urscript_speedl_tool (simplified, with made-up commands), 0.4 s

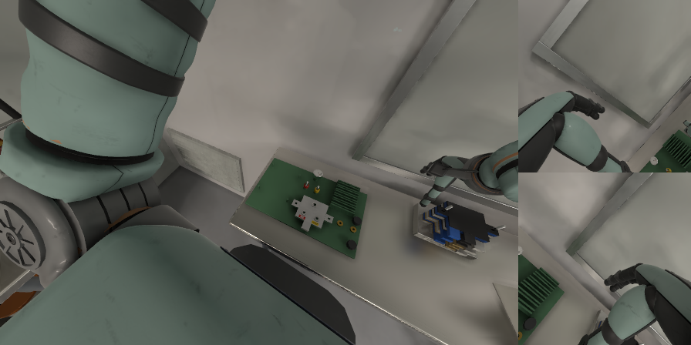R 381 338 210, 1 100 0, 53 0 85, 81, tips 13 -11 103, 18 89 104, 4 90 105. L 294 -14 249, 0 100 0, -54 0 -84, 81, tips 13 10 103, 18 -89 104, 3 -90 105. Base. Head 33 54. Camera 674, 0 81 59, 100 0 0

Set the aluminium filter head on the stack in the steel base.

right: speedl(in_tool([0.055, -0.008, 0.089, -0.01, 0.08, -0.03]), a=5)
right: rq_move(80)
right: set_thumb([0.000, 0.046, 0.003])
right: set_index([-0.001, -0.044, 0.002])
right: set_middle([0.000, -0.037, 0.000])
left: speedl(in_tool([-0.033, 0.002, 0.105, 0.01, 0.10, -0.02]), a=5)
left: rq_move(63)
left: set_thumb([0.000, -0.036, 0.003])
left: set_index([0.000, 0.038, 0.003])
left: set_middle([0.000, 0.038, 0.000])
set_base([0.000, 0.000, 0.000])
set_head([0.00, 0.00])
